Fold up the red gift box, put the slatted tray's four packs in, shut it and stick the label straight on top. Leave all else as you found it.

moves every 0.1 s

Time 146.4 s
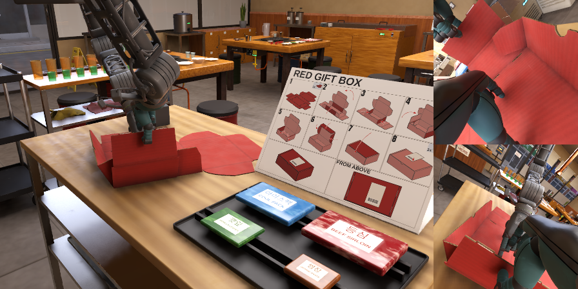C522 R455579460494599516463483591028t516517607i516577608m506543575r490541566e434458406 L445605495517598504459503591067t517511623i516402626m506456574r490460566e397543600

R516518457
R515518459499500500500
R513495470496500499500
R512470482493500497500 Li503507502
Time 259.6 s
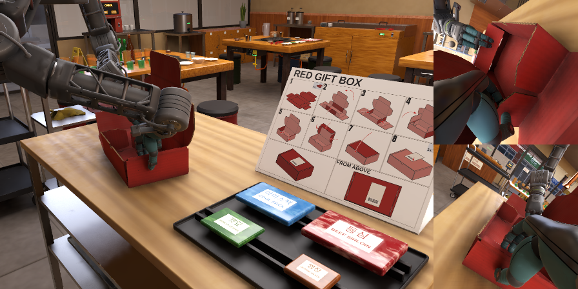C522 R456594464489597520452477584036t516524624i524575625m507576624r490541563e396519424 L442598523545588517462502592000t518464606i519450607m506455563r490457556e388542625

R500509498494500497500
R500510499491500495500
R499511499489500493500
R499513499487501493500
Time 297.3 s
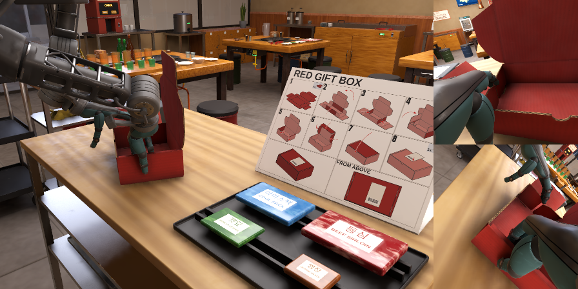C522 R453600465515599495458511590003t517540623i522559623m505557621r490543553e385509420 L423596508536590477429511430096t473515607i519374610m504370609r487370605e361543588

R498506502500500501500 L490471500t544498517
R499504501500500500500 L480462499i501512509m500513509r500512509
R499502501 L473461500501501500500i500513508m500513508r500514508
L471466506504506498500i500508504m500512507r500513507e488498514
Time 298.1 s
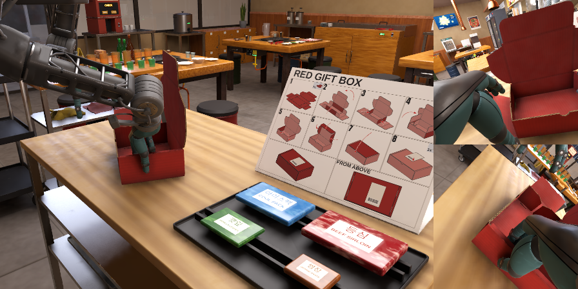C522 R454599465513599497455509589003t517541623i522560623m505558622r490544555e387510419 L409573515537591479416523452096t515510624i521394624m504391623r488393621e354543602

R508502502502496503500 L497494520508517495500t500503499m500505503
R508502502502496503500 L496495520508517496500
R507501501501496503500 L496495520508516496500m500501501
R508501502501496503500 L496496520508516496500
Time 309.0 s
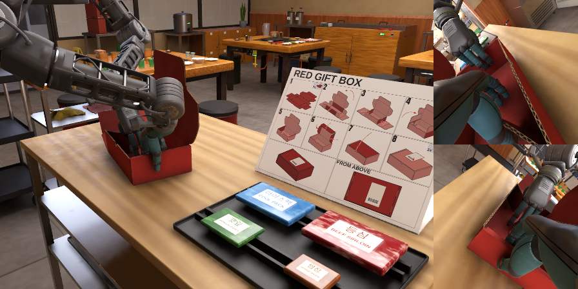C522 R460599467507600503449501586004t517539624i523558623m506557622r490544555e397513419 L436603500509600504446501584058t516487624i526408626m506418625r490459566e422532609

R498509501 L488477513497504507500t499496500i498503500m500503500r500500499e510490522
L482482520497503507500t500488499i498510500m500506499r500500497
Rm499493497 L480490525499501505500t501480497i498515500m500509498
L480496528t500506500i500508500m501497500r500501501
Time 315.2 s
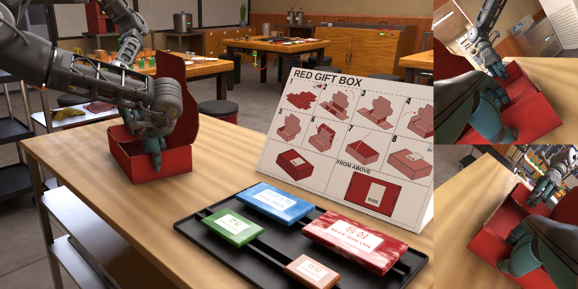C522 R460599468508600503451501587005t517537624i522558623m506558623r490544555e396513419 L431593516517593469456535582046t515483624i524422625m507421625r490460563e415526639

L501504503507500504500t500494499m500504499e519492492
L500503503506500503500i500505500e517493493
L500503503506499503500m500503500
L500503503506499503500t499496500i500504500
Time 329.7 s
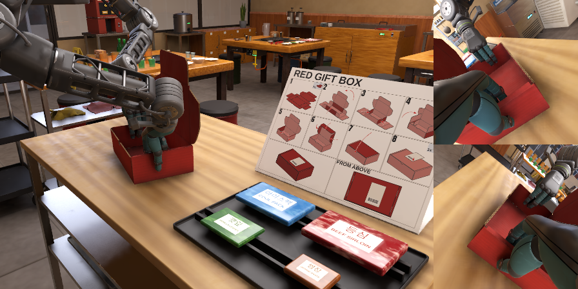C522 R461599469508600503452501587005t517538624i523559623m506558623r490544555e396513419 L431598521505600492457509590004t515464624i523446624m505446623r489456556e425523634

L497513504
L497517504t504467484i498510495
L498518503504498504500
L499518502509498507500e514497482
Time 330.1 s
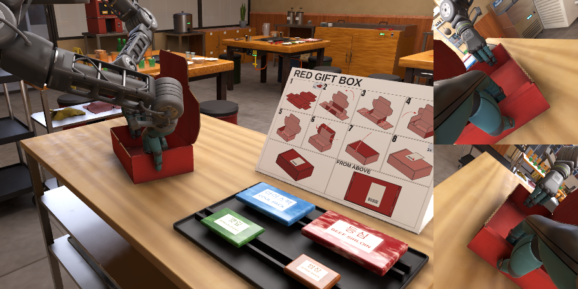C522 R461599469509600503452501587005t517538624i523559623m506558623r490544554e396513419 L431598520505600494457507590004t516466624i522447623m507447622r489456555e425522633

L500518500511498508500
L500517500511498507500m499507496e510501479
L500516501507498505500r500500502e501506487
hold
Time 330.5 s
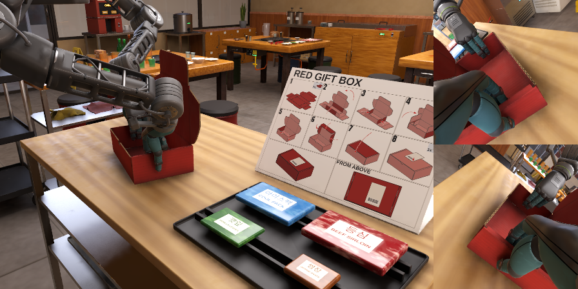C522 R461599468509600503452501587005t517538624i523559623m506558622r490544554e396513419 L431599520496600509456490589003t515466624i522448622m507448620r490457554e431521625

hold
hold
R495510502500503503500t500519493 L498508506495499498500t504470487i500505498m499504499
R496510502500504503500t500518493i500499500 L498503508489500495500t503474490i500503499m499502500
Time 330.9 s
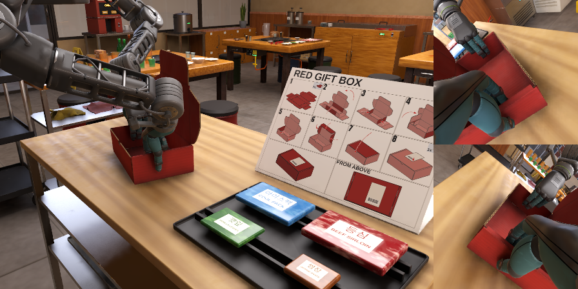C522 R461599468508600503452501588006t517538624i523558623m506558622r490544554e396513419 L431599520497600507456493589003t515466624i522448622m506448621r489456555e430521627

Rt500517493m499500500 L497499509486500493500t503477491i500503499m499501500
Rm500501500 L497497509486500494500t502479492i499502499
Rt500517494 L498501507490499496500t502481493
R496510502501502503500i499500500 L498507505t501484495i499505498
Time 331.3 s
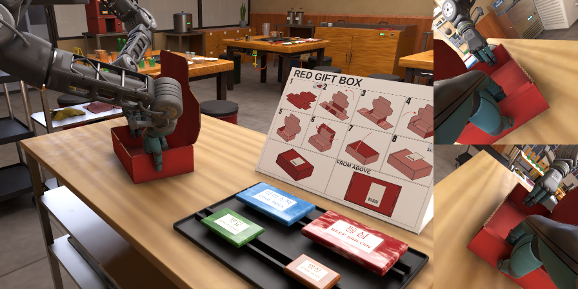C522 R461599469508600503454501589006t517537624i523558623m506559623r490544554e396514419 L431597521505600491457510590005t515464624i523444624m506444623r489456556e423523635

L498512504t501486495
Rt500517494 L498515504500499501500i500504499
L499516504504499504500t502483494i500502499m500501499
Ri501500500 L499516503508499506500
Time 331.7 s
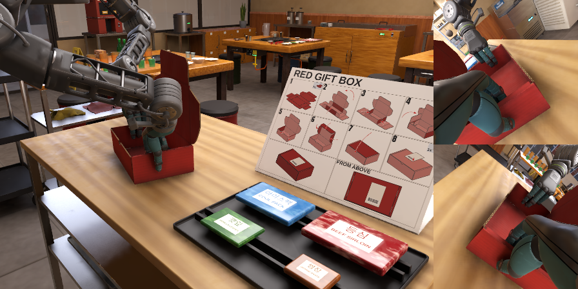C522 R461599469508600503454501589007t517537624i522558623m506559623r490544554e396514420 L432598520505600492457510590005t515466624i523446623m506446622r489456555e423523634

L499516502510498506500t501484495e516497482
R496510501t500517494 L499515502510498506500m500501500
hold
L499513503502499503500
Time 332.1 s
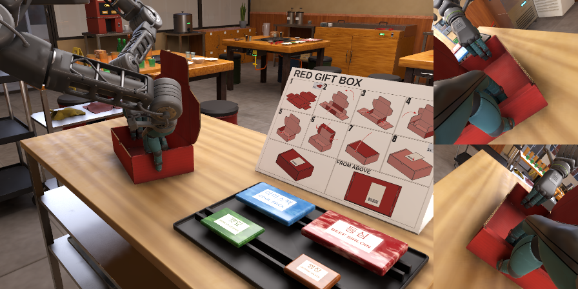C522 R461599469508600503454501589007t517537624i523558623m506559623r490544554e396514420 L431599520499600504457496590005t515466624i523446623m506445623r490457553e430521628

L499513504
hold
L499512505
R495511502 L498508505496499499500
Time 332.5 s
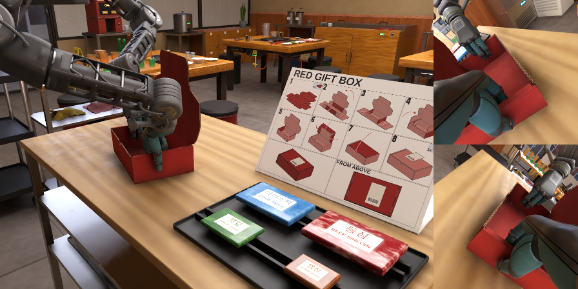C522 R461599469508600503454501589007t517537624i523558623m506559623r490544554e396514420 L431599520499600504457496590005t515466624i523446623m506445623r490457553e430521628

R495512503 L498504506492499497500
L497500506490499497500
L497499506490500497500i499502500
L498502506493500498500
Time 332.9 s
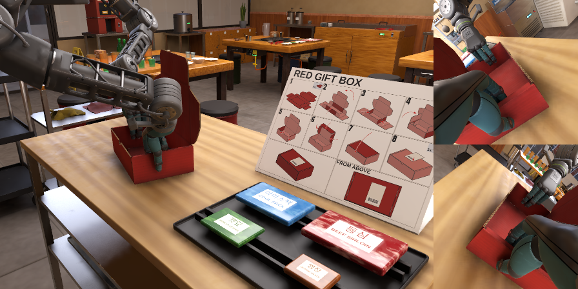C522 R461599469509600503455501589007t517537625i523558623m506559623r490543554e396514420 L431598521505600492457509590006t515465624i523445624m506444623r489456556e425523634

L498507505t502485495
L499512504t502484495i500505498m500504498
L499515504500498501500m500503499
L499516503504498503500i500503499
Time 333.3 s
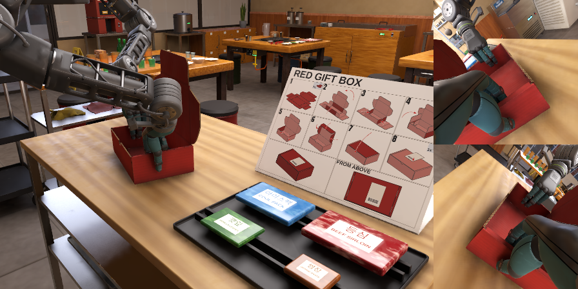C522 R461599469509600503455501589007t517537625i523558623m506559623r490543554e396514420 L432598520505600492457510590006t515467625i523447623m506446623r489456555e423524634

L500517502508498506500
L500517501510499507500e516496480
L500516501510499506500e515496480
L500515501506499504500e508499486
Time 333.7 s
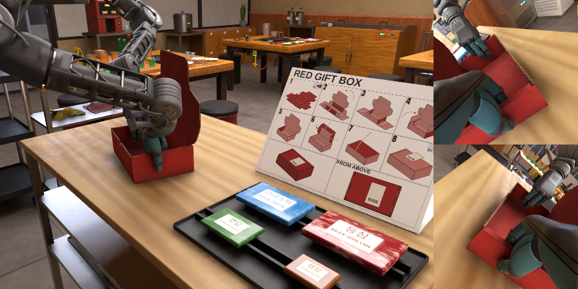C522 R461599469509600503455501589007t517536625i523558623m506559623r490543554e395514420 L432600520499600506457494590006t515468625i523447623m506447623r490457553e430521627

hold
Lt502481494
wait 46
L501512504t502477492i499503499m500502499
L502513504t504467486i498508497m500507497r500500504
L502513504500500502500t505463483i498509495m499508495
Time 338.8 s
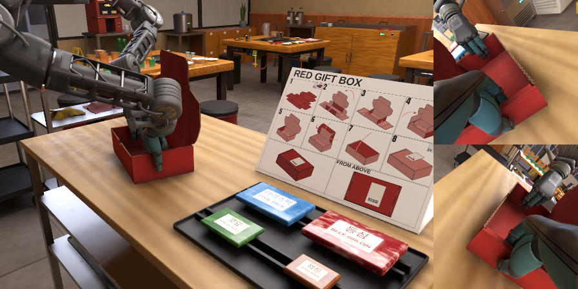C522 R461599469509600503455501589007t517536625i523558623m506559623r490543554e396514420 L432600520498600507457493590004t515468625i522449623m506449622r490457553e431520626

R495512502500501503500 L502512503501499502500i498509496r500500503
L502512503502499502500
hold
Li499509496
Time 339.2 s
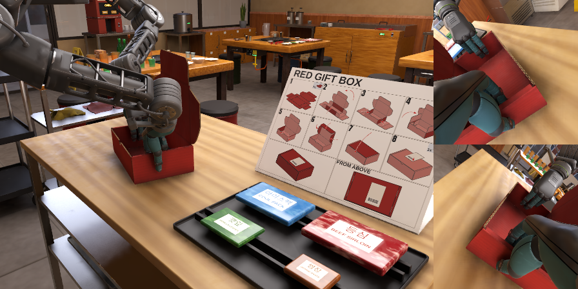C522 R461599469509600503455501589007t517536625i523558623m506559623r490543554e396514420 L432600520496599510457490590004t515467625i521449623m505449621r490457553e432520624

L503512503500499501500
hold
hold
L502511504
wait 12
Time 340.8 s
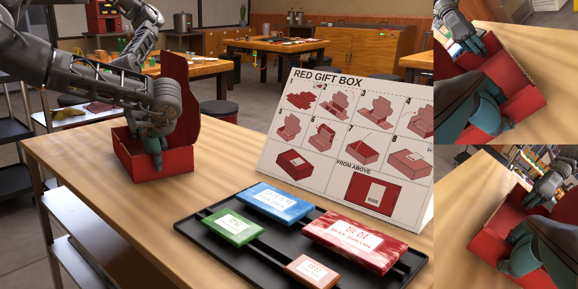C522 R461599469509600503455501589007t517536625i523558623m506559623r490543554e396514420 L432600520496599510457489590004t515467625i522449623m505449621r490457553e433520624

L501506506497499499500
L500500507494499498500
L500496507493499497500
L500493507493499497500
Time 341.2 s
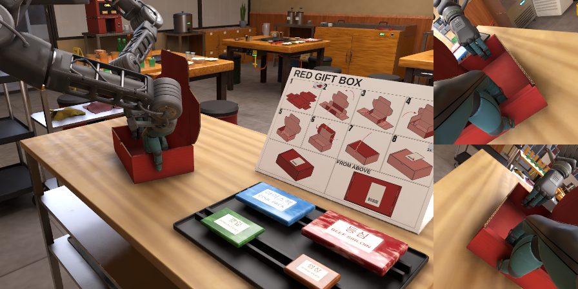C522 R461599469509600503455501589007t517537625i523558623m506559623r490543554e396514420 L432599520499600505457495590004t515467625i522448623m504447622r490456555e431520628

L499494505494499499500m501509495
L498497504496499500500
hold
Li499511495
L498501504t503473489i499508496m499507496r500501500
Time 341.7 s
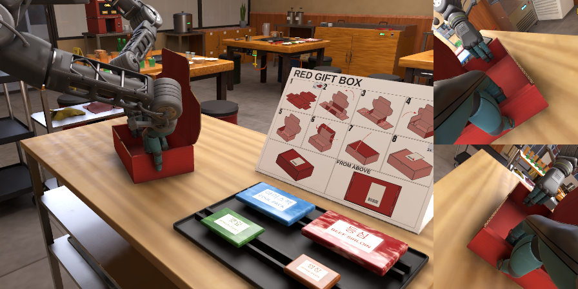C522 R461599469509600503455501589006t517537624i523559623m506559623r490543554e396514420 L432597521501600502458499591004t515466625i522448624m507447622r490456556e430520630

R497510502500501501500 L498502504t501490498i499503499m499502499r500500501
R498509501500500500500 Lt500501500i499499500m500499500
R499508501 L497494504t500503500i500497500m500497500
L496484503t500505500i500496500m501496500
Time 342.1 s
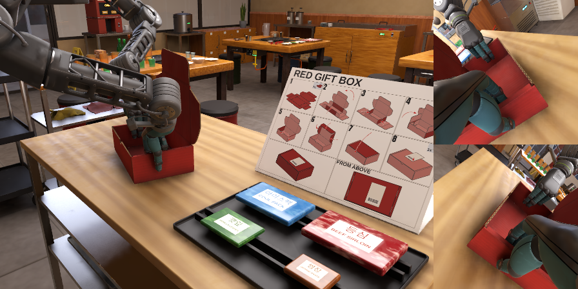C522 R461599469510599503454502589006t518538624i523559624m506559623r490543554e395514420 L432597521500600501457500590009t515468625i522444624m507444623r489456557e429520631

L496476503t500515499i500486500m500484500r500501502e505492506
L495471505t500524499i501469500m500467500r500503507e506489508
L492470515499500500500t500531499i500461500m499463501e501487519
L489470526498500499500t501530499i501467500m499466501r500502506e494486530
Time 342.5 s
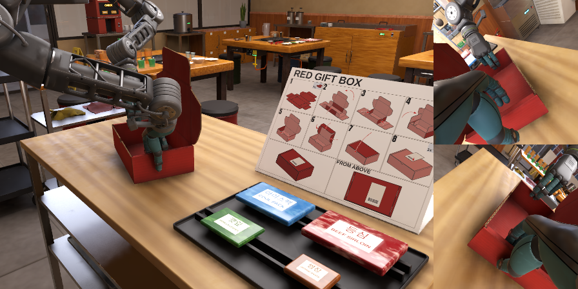C522 R461599468510599503454502589006t518539624i523560624m506560623r490543554e395513420 L430585523500600499457501590064t515492625i523414625m507413624r490459562e430516636

L486472537497500498500i501483500e487483541
L484474544497500499500t500510498
L484476546497500499500i500498499m500498500r500500501
L487477546497500498500
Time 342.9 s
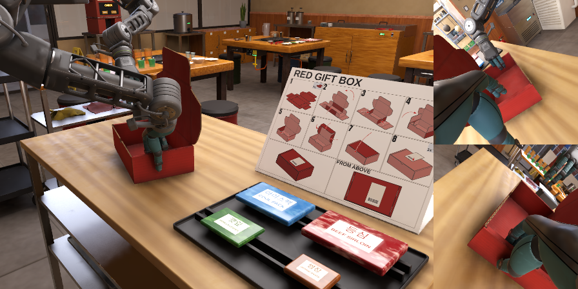C522 R461599468510599503454502589006t518539624i523560624m506560623r490543554e395514420 L424573540503600494456506590096t515512623i524396625m506393625r490460565e422508655

L496480547496500498500i500498499e467465547
L508483547496500499500
L525491541496500499500
L537498534496500499500
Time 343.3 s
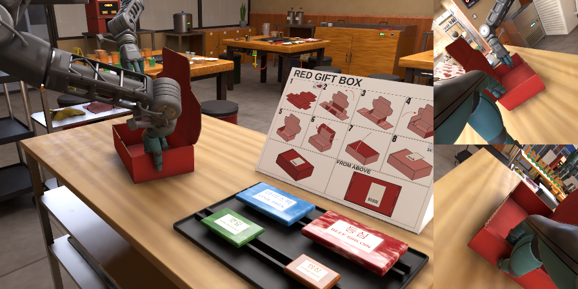C522 R461599469510599503454502589006t518539624i523560624m506560623r490543554e395513420 L427567558505599488457513589096t515513623i524395624m506393625r490460566e409492673

L544502529497500498500
L543502525497500498500
L528502516
L511501507
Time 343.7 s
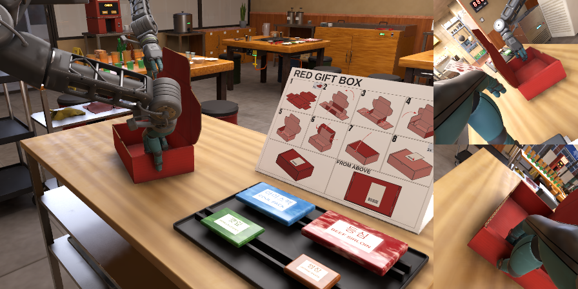C522 R461599468510599503454502589006t518539624i523560624m506560623r490543554e395513420 L444567567508598484457518589096t515512623i524394624m506393625r490460566e409483676

hold
hold
hold
hold
L499500502
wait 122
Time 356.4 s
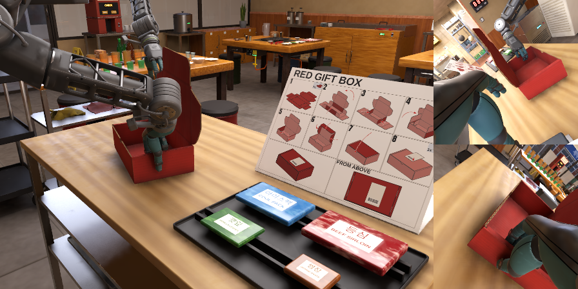C522 R461599468510599503454502589006t518539624i523560624m506560623r490543554e395514420 L444568568508598484457518589096t515512623i524394624m506393625r490460566e409482676

R495510504498502502500t500518493i499498499m500498499r500500502
R493511506495504502500t500523490i499495498m500495498 L501501500
R493512506t501524489 L507503490499502500500e516502492
R494512504498502502500 L512505481498504499500e527504485
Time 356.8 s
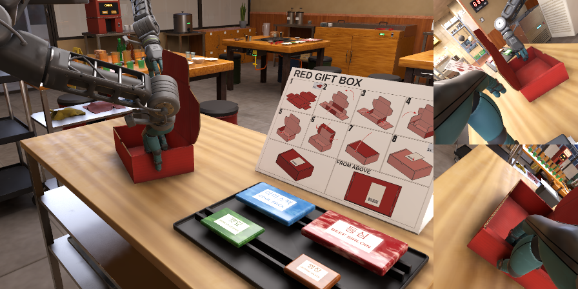C522 R461599469511599498457506590005t517538624i523558623m506558622r490543553e395513420 L445568566507598484458518589096t515513623i524394624m506393625r490460566e412483674

R495512503499501503500 L508505477498505499500e524510484
L497505480499504499500e513514488
L483504485
L473504489
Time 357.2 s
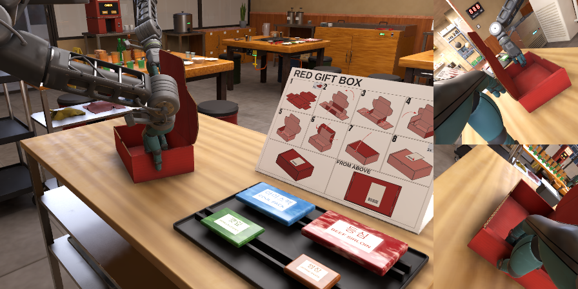C522 R461600469511599498457507590004t517538624i523558623m506558622r490543553e394513420 L445570556508598481463521591096t515512623i523395624m506393625r490460566e418488669

L469506488
L471508486
L476507480i503499500
Rt501525489 L482506475500499500500
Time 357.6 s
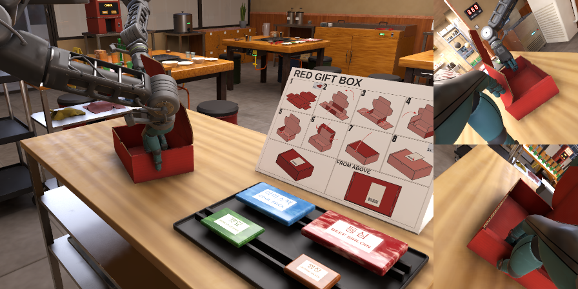C522 R461600469512599498457507590005t517538624i523558623m506558622r490543553e394513420 L435572549508598481462521590096t515513623i521395624m506393625r490460566e414499667

L490502472500495500500i504498499
L496498472500490500500i504498499
L501496477500486500500i503498499
L504496483500484500500i500499500e496528479
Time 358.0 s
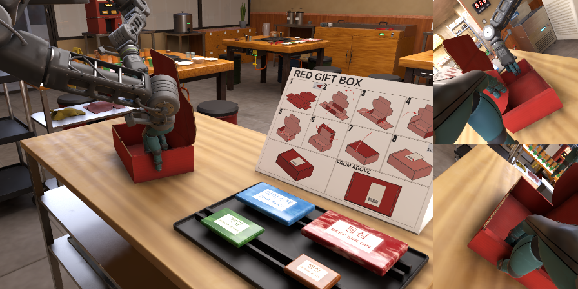C522 R461600469511599498457507590004t517538624i523558623m506558622r490543553e395513420 L433572538510598482450521584096t515512623i526394624m506395626r490460566e413512658

R494511503 L504496487501482499500i498500501e495526479
L504496489501482499500m501498500
L503497490500482500500
L503498493500485500500m501497499
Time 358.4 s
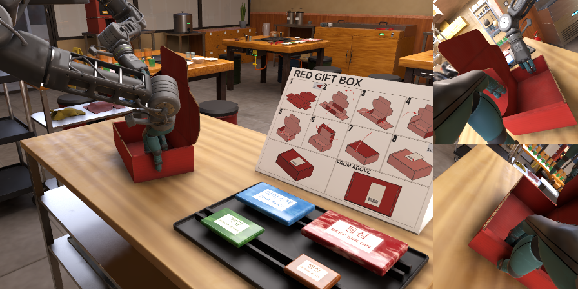C522 R461600469511599498457507590004t517538624i523558623m506558622r490543553e395513420 L435570532515598485430521569096t515512623i524396625m506395626r490460566e410522649

L501499502501497500500
L500501512501510500500m500496499
L500502519501517500500
L500502520501518500500
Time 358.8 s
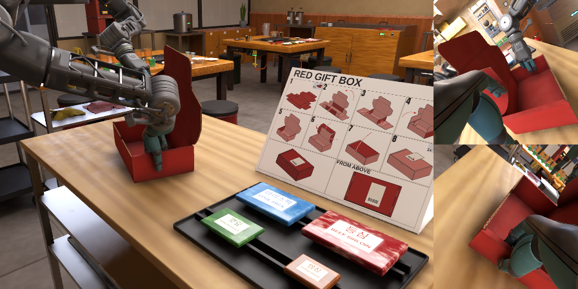C522 R461600469511599498457507590004t517539624i523558623m506558622r490543554e395513420 L436570534514598485433521571096t515513623i524396625m507394625r490460566e410519653

L503501522500519501500e515463524
L506500525500519501500
L511499530500518501500m500499500
L512499530500517501500
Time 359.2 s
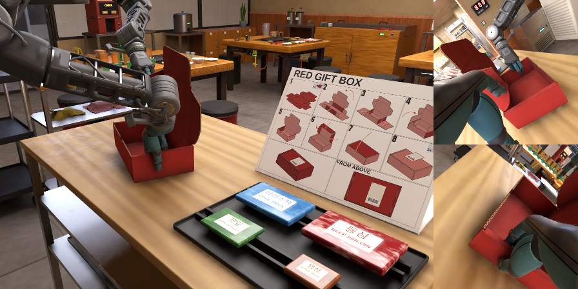C522 R461600469511599498457507590004t517539624i523558623m506558622r490543554e395513420 L438570544510598481458521588096t515513623i524396625m507392625r490460566e416503663

L510499522500511501500m500501500
Lm500502500
hold
hold
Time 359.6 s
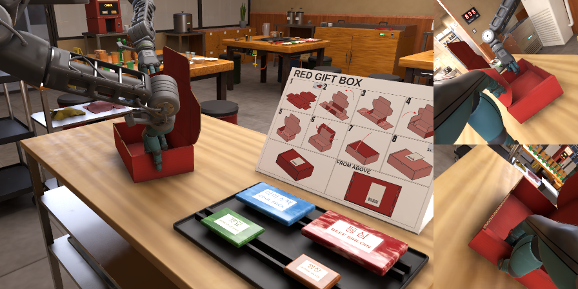C522 R461600469511599497457507590004t517538624i523558623m506558622r490543554e395513420 L440570549507598480467522592096t515513623i524396625m506393625r490460566e419494666

hold
hold
hold
L498501503
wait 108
R495512502e502502505 Le501498498
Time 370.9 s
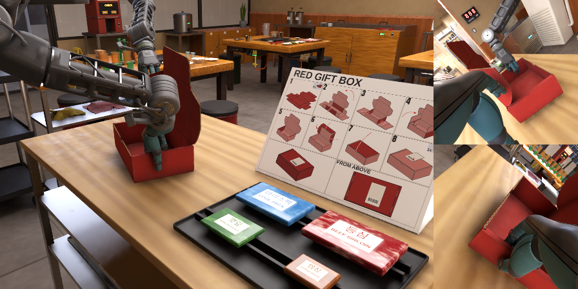C522 R461600469511599497457507590004t517538624i523558623m506558622r490543554e395513420 L440570549507598480467521592096t515513623i524396625m506393625r490460566e419494666

Re503500507 L499501502e500495497
Re504497509 Le499494496
Re505496509 Le497494496
Re505495510 Le497493496
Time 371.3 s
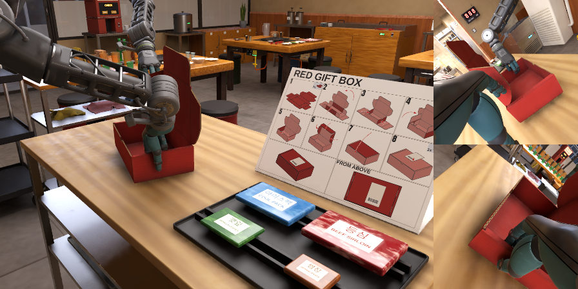C522 R461600469511599497457507590004t517539624i523558623m506558622r490543554e395510421 L440570549507598480467521592096t515512623i524396625m506393625r490460566e419491665

Re505494511 L498501502501500500500e497493496
R494511502e505494511 L499500503e497492496
Re505495511 Le497493496
Re504497510 Le497494497
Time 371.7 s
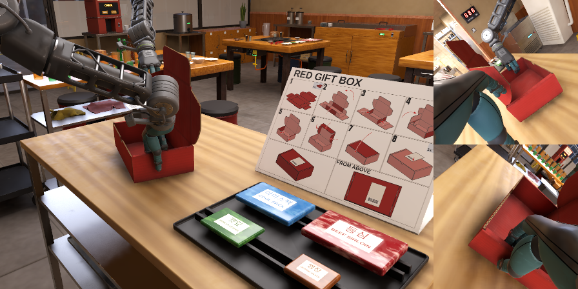C522 R461600469511599498457507590004t517539624i523558623m506558622r490543554e397506424 L441570549507598481467521592096t515513623i524396625m506393625r490460566e417488663

Re504499508 L498500502e498496498
R494510502 Le499497499
hold
hold
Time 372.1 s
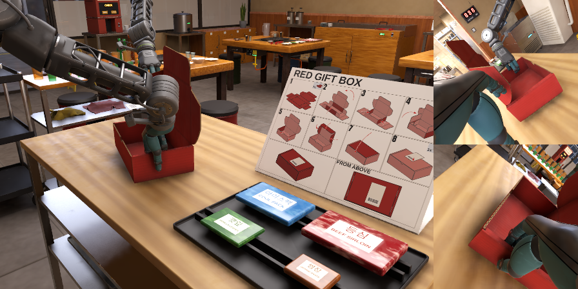C522 R461600469511599498457507590004t517539624i523558623m506558622r490543554e397504426 L440570549507598480467521592096t515513623i524396625m506393625r490460566e417487662

hold
hold
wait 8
R495507502501500503500t501520492r500500501 L478493503502497501500
R496503502503501504500t500508498i500499500m500499500 L458486505504493502500
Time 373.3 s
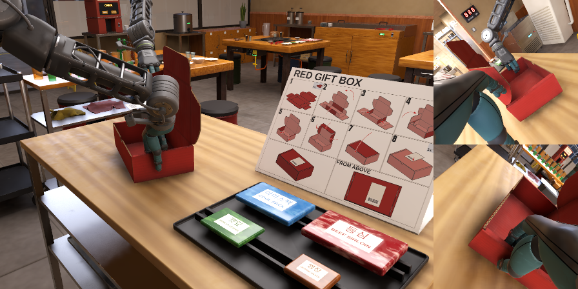C522 R461600469510599498457506590004t517539624i523558623m506558622r490543554e397504425 L438569550507598482465520592096t515512623i524396625m506393625r490460566e415488663

R496499502504501504500t500499500i500501500m500501500r500499500 L448486508505491502500
R498494502504501504500t500497500i500503500m500503500r500500499 L450489510505491502500
R500485500502501503500t500496499i500505500m500505500r500500499 L452495515505491503500e460504512
R502476499500501504500t499485500i500513502m500512502r500498505 L453501520505491503500e459499512
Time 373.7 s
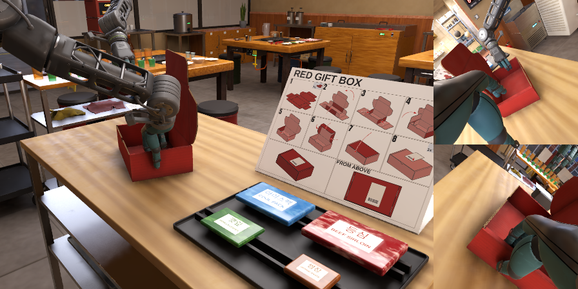C522 R460597470506600502458500591011t516535624i523561623m506561622r490543554e398504425 L417564555505599490453512587096t515513623i524396625m506393625r490460566e397492669

R499472498499501504500t499487500i501511502m500509502r501497506 L455505524505491503500e457496512
R494471496498502504500i501505501m500506502r501496507 L455506525505491503500e457493511
R480474490499506503500r500499506 L455506524505491503500e460490510
R468478484500511502500i500500501m500501501r500500505 L458506522505491503500e465489508
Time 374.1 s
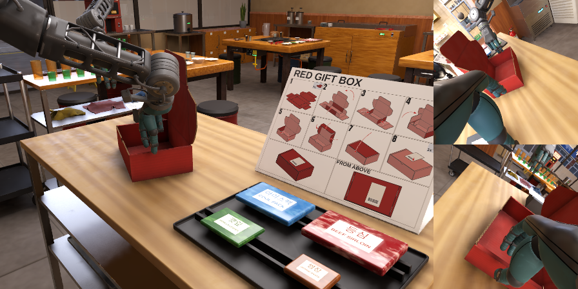C522 R456584468501600500462500592033t515523624i524571625m506570624r490539562e394497419 L398566565502600497441503581096t515513623i524396625m506393625r490460566e379489674

R459483480500514501500m500501501r500501504 L472504514503494502500
R458485479500514500500e444475506
R458486478500514500500e436484523 L501501501
R457486478500515500500e433493541
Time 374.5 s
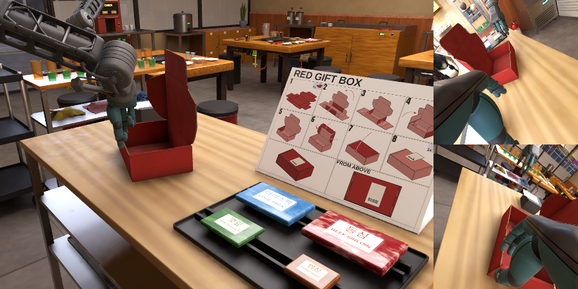C522 R439577459500600500482500598034t515522624i524571626m506571625r490540566e370487422 L391567569500600500437500577096t515513623i524396625m506393625r490460566e373487675

R456487479500515500500e436497553
R460488480500513500500e448499554
R474492487500508501500e471500535
R491498495499503501500
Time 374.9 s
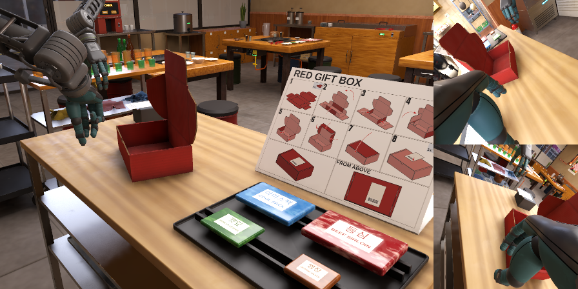C522 R423573451501600501499499600034t515522624i524571626m506571625r490540566e349485442 L391567569500600500437500577096t515513623i524396625m506393625r490460566e373487675

R501500499
L500500500
hold
hold
